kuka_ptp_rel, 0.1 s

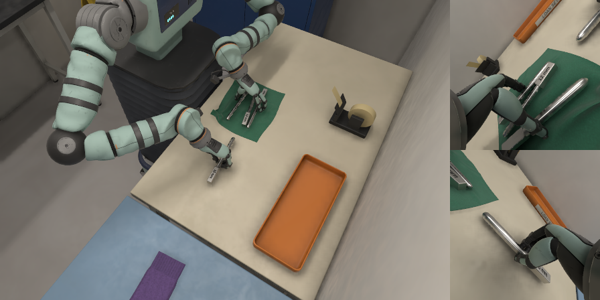R joints 19 67 -44 130 42 -73 81, 382 -248 14, 0 0 -100, 99 15 0, 8, tips 13 30 104, 18 51 105, 4 50 105. L joints 46 22 -74 119 55 -131 137, 343 0 15, 0 0 -100, -100 -3 0, 81, tips 13 11 103, 17 -87 105, 4 -90 106. Torso joints 270. Base. Camera 659 -655 883, -28 44 -85, 85 53 -1

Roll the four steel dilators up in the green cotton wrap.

R: GRIP(0.0)
L: PTP_REL {A1 0.07, A2 0.04, A3 -0.05, A4 -0.15, A5 -0.13, A6 0.30, A7 -0.14}
L: GRIP(77.0)
L: SET_thumb({thumb_x -0.2, thumb_y -9.9, thumb_z 1.3})
L: SET_index({index_x 0.0, index_y 7.5, index_z 1.0})
L: SET_middle({middle_x -0.1, middle_y 5.9, middle_z -1.1})
